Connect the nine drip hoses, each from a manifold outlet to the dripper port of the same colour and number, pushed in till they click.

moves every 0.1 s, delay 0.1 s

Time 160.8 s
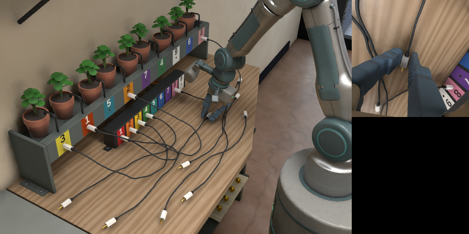C536 R527719555475596514416471547018e585582505

R499503499
hold
R499502500500500500482
hold
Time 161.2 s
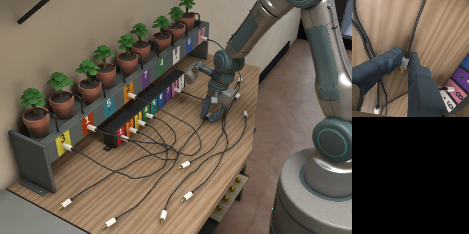C536 R527720556475596514416471547018e583583506

hold
hold
hold
hold
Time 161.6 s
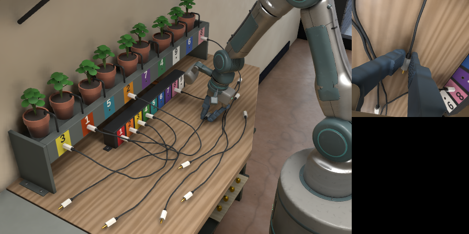C536 R527721556475596514416471547012e583583506

R499494498500496501500
R498487497500491501500
R495479495500484501500
R490476495500478501500
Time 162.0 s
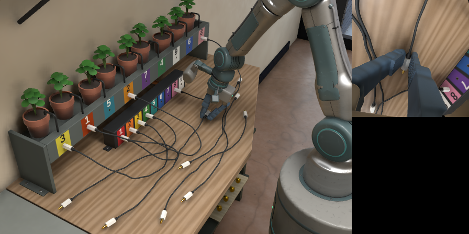C536 R526718555473596512413471540012e585582505

R484477495500473500500
R480481495500471500500
R477485495500470501500
R476488495499470501500
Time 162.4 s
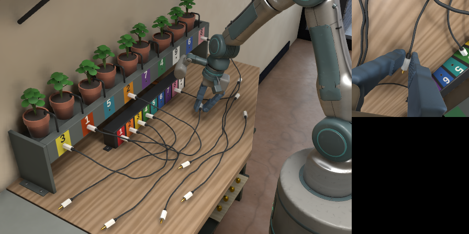C536 R520710553471596502404471505012e586581503

R475492495499470501500
R474495495499471501500
R474498496499471501500
R475500497499470501500
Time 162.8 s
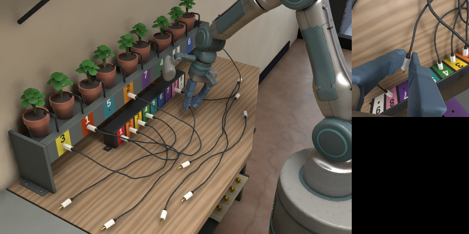C536 R509707552472595489411470466012e581584507

R475504497499470501500
R475507498500471501500
R476511499500472501500
R478513500500474501500
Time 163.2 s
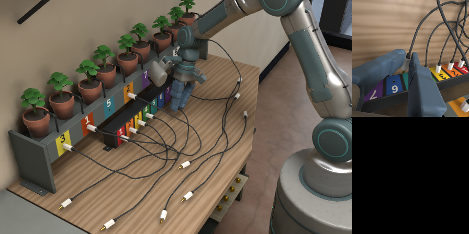C536 R500709551478595479429470436012e572591513

R482513502500480500500
R487510503500487500500
R494505502500494500500
R499501500500498501500
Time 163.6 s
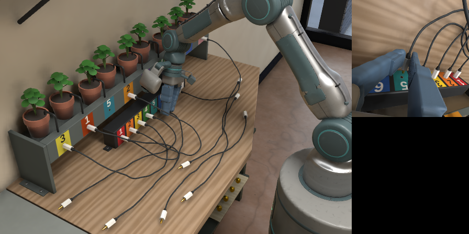C536 R492714552485595473451469418012e562599518

hold
hold
R500499499
R498499500
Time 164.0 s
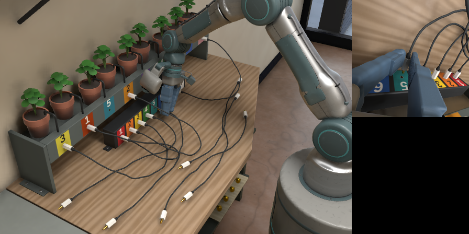C536 R492715552485595473452469418012e562600519

R496498501
R494498503
R494499503
R493499504
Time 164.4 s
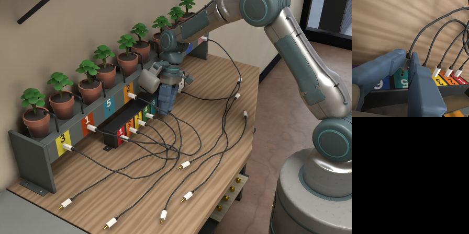C536 R491715553485595473452469418012e561601519

R493499504
R492499504
R491498505
R488498507501501502500
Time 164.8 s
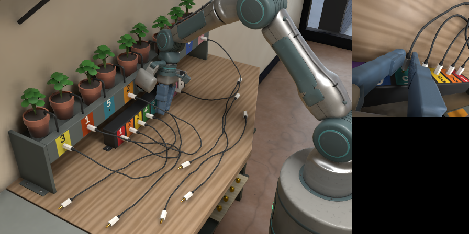C536 R488715554486595473452469418012e559603520

R488498507502501502500
R486498508
hold
hold
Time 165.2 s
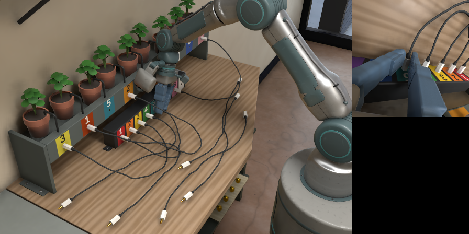C536 R486715555483595474454469417012e558604521

R495498503
R500499500499502498510
R500499500499502498508
R500499500
hold
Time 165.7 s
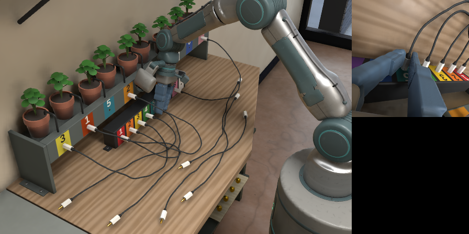C536 R486715555483595474454469417012e559604521

R500499500
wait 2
R503492499
R507483498499501497500
R513474496499498497500
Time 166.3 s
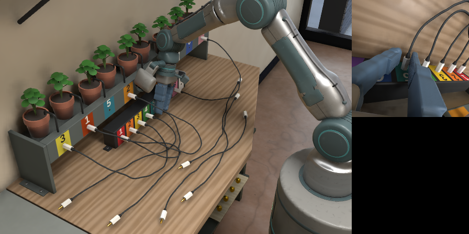C536 R486715555483595474454469417020e559603520

R518469491499494498500
R521464481500487499500
R522459469500481500504
R521460457500476500500
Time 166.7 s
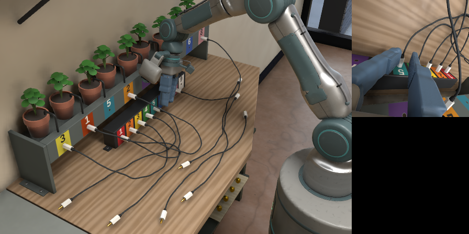C536 R493703552487595472460469414020e565597516

R520467450500473499500
R518478445500471499500
R516488442500470499500
R515499441500471500500
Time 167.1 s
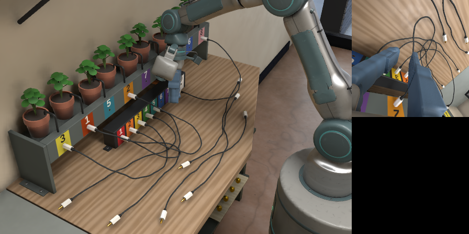C536 R501690534498596471493470405024e572587504

R515509442499471500500
R514520444499472500500
R513528448500472500500
R513535455500475500500
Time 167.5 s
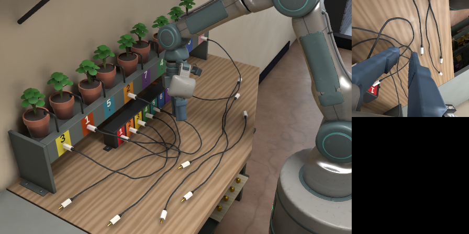C536 R506694511509596472531471409024e574583493

R512538463499478500500
R510534476499485500500
R507526486500491500500
R504513494
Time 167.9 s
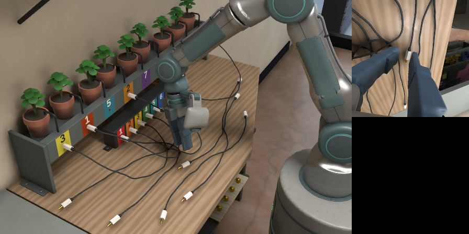C536 R510708495518596477557471423024e568585489

hold
R501499500
hold
hold
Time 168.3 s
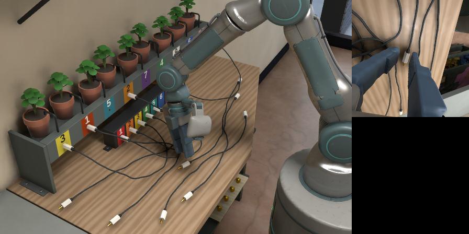C536 R511712494518596478559471425024e566586488

hold
hold
R501499501
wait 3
R502507496500500500494
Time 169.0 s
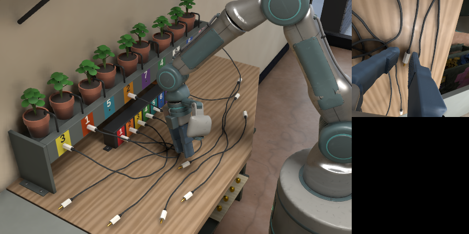C536 R511712494518596477559471425024e566586489

R503514493
R504517492
R504513495
R504510497
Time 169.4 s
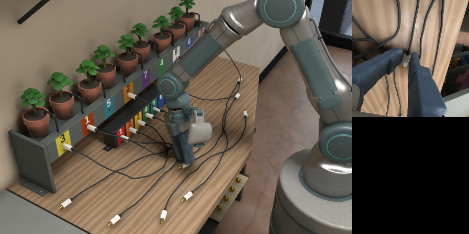C536 R512718492519596477559471425018e564588488

R502507498
R502505499
R502503499
R502502499
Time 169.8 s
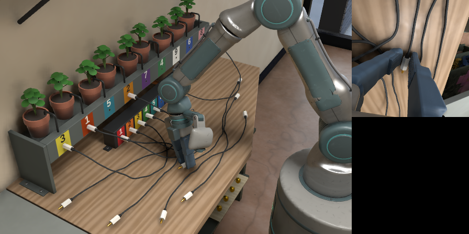C536 R513720491518596477559471425017e562589489

hold
R502502499499500500483
hold
hold
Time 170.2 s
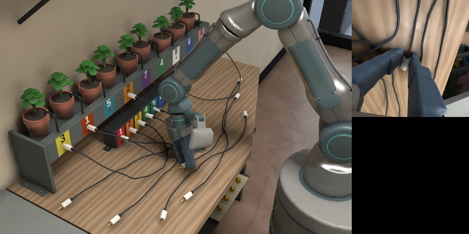C536 R512721491517596477559471425014e562588489

hold
hold
hold
R501491502500502500500
R499480507500506500500
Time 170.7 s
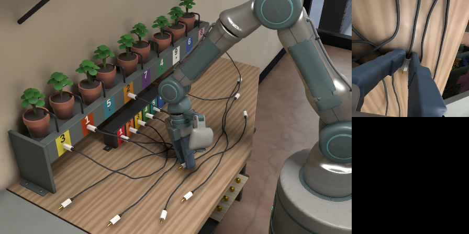C536 R513721491518596477559471425012e562589489

R498465518500514500500
R498458529500521499500
R497457540500526500500
R496462546500528500500
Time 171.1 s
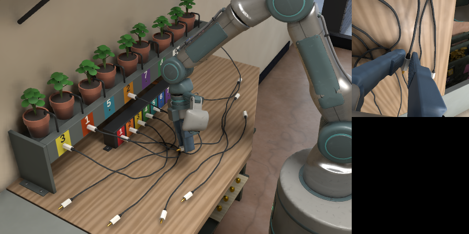C536 R512707500513596474541471414012e570585490

R493467551500529500500
R489471554500529499500
R485475556501529499500
R481478556501528499500
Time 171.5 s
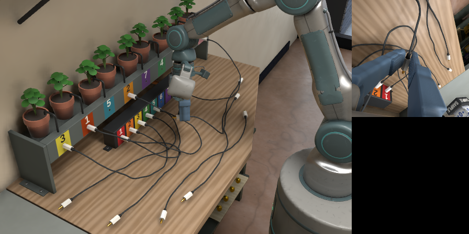C536 R509696517503595470509470405012e576583497

R476481556501527500500
R472485555501526500500
R468491552501524500500
R467497546501521501500
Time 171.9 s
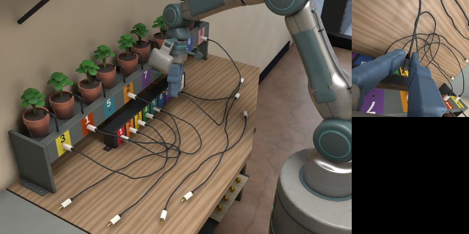C536 R498687543492596472468470410012e573588506

R470503534501515501500
R477506521501509501500
R487504508
R495501501
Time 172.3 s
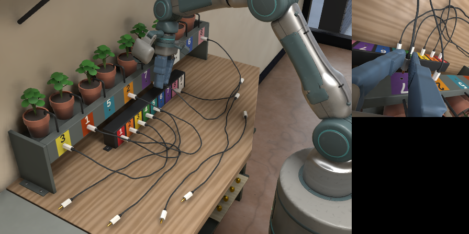C536 R487689556486596474451471418012e565596515

hold
hold
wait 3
R500499498
hold
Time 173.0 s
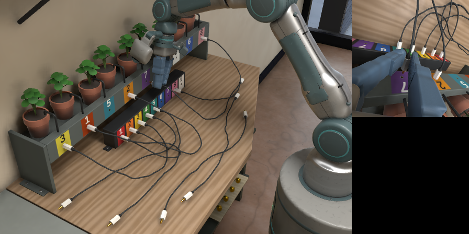C536 R486689556486596474452471418012e565596515

hold
hold
R498498501500501500500
R496498502
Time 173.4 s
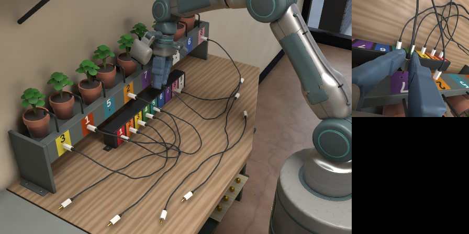C536 R486689556486596474452471418012e564596515

R494498503
R494499503
R494499504
R493499504
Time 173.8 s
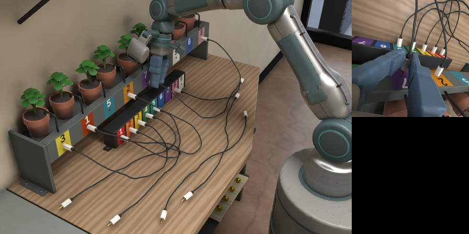C536 R483689557486596474451471418012e563598516

R492498504
R490498506
R488498507501500502500
R487498508502501503500
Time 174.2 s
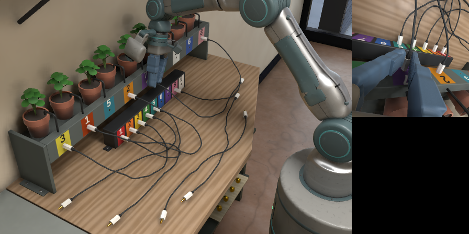C536 R481689558487596473451471418012e560601518

hold
R490499506
R492499505502500503500
hold
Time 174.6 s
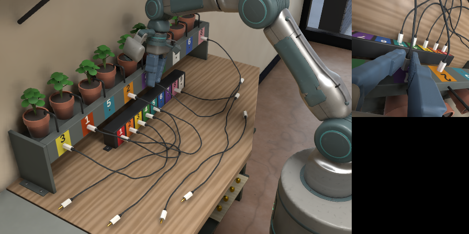C536 R480689559486596474450470418012e559602519

hold
R496498503501500501500
R500499500501499500510
R500499500501499500508
R500499499
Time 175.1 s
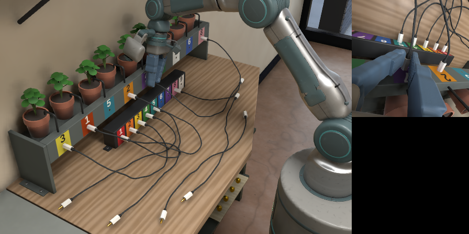C536 R480689559486596474451471418012e560602519

hold
hold
hold
R502498499
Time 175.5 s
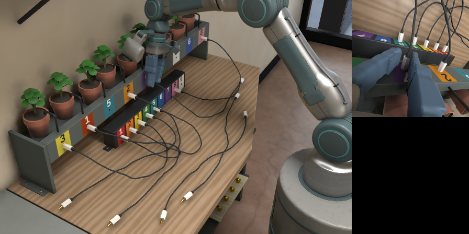C536 R480689559486596475451471418020e560601518

hold
hold
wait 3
R504491499
R508484498500501500500
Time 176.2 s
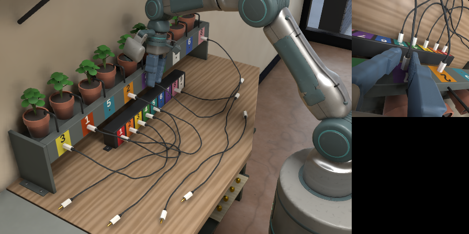C536 R480689559486596475451471418020e560601518

R516482501500506500500
R524487505500512500500
R537495513500519500500
R548502518500523500503
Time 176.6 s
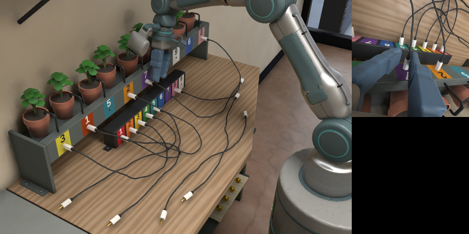C536 R486684560484596476445471422020e566596516

R555508522500526500503
R556511524501526500503
R556514524501525500500
R555516525501523500500
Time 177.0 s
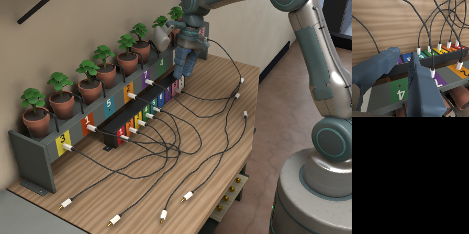C536 R506687568476595482422470445023e579588514

R555517525500523499500
R555517525500523499500
R554518525501523499500
R554519525501523499500
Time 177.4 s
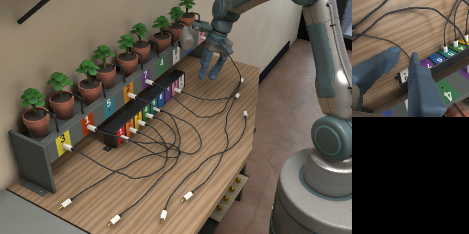C536 R528694579471595491408470473023e590585515

R554520526501524499500
R554520526501524499500
R553522526501525499500
R551523527500525499500
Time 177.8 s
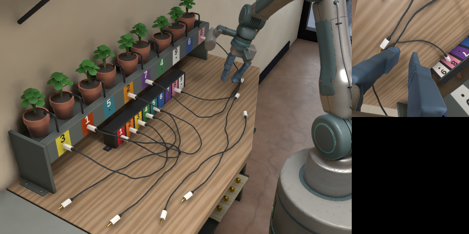C536 R550702590470595501405470505023e597585518

R546525526500526499500
R538525524501525499500
R524523517501519498500
R509518512501513499500
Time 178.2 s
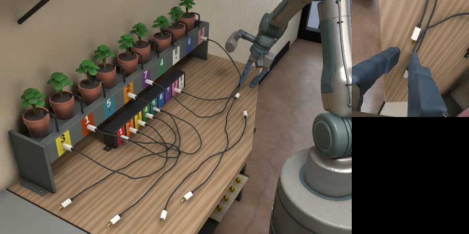C536 R567711599472595509411470534023e603587525

R495510510501506499500
R486503510
R482500511
R482500511
